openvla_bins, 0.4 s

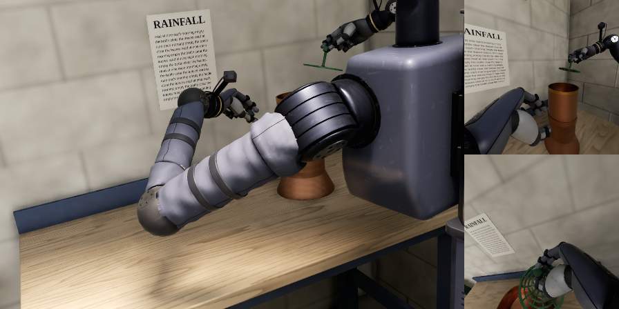R 295 -328 1432, -76 65 -2, -23 -25 94, 13, tips 15 33 124, 24 61 125, 7 61 125, -10 42 56, -22 42 51. L 56 -105 1250, 73 47 49, 8 66 -75, 24, tips 15 -27 124, 24 -66 126, 7 -66 125, -10 -40 67, -21 -39 59. Base. Camera 1294, -12 -95 -30

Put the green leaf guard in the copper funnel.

87 134 92 123 113 136 0 128 128 128 128 128 128 128 128 128 128 128 128 128 128 128 128 128 128 128 128 128 66 128 128 128 128 128 128 128 128 128 128 128 128 128 128 128 128 128 128
